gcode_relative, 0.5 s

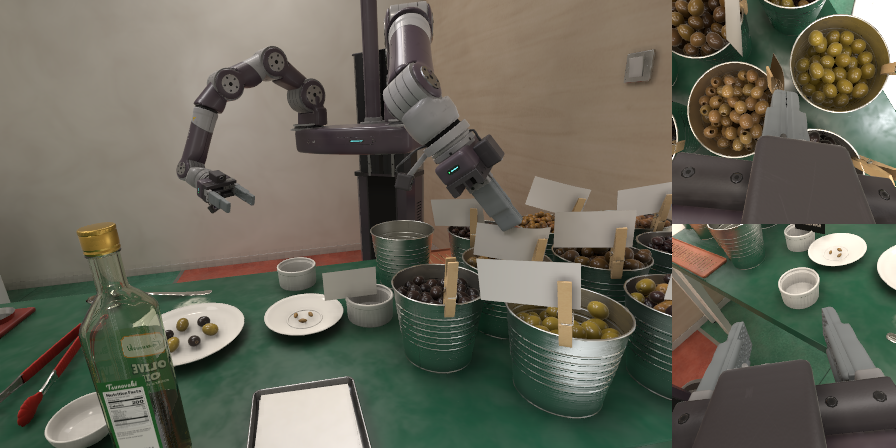R 467 -100 168, 2 94 -34, 100 -3 -1, 68. L 510 571 215, -19 57 -80, 98 11 -15, 0. Camera 1052 690 376, -75 -60 -29, -61 79 -7

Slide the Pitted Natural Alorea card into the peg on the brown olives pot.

T2 G91 G1 X0.4 Y1.3 Z4.9
